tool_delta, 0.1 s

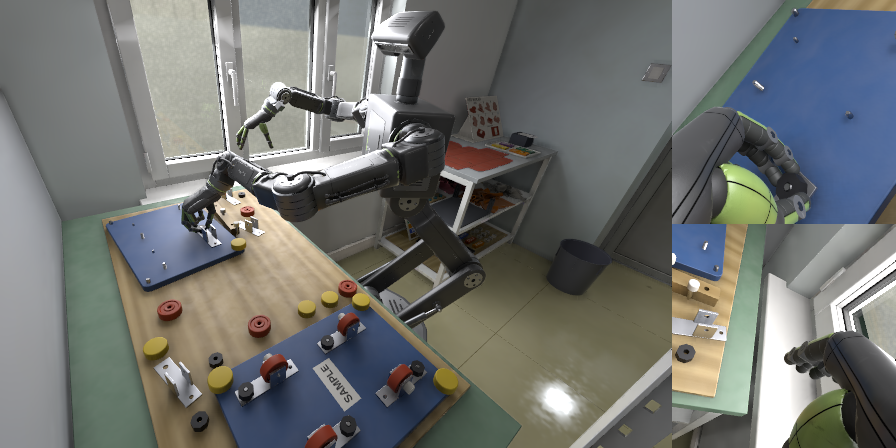R -288 390 1191, 1 100 0, -95 1 -30, 96, tips 15 -12 123, 21 106 124, 4 106 125, -13 107 122, -28 104 102. L -370 520 785, -1 100 -1, 93 1 36, 15, tips 20 -31 124, 23 -61 125, 4 -61 125, -10 -42 56, -22 -41 51. Base. Camera 565, 4 52 85, 100 -8 0

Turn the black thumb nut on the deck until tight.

R500500500500500500500t500500500i500500500r500500500l500500500 L501499500500500510485t494466484i498518493m501517492r500499500l500500500 B500500500
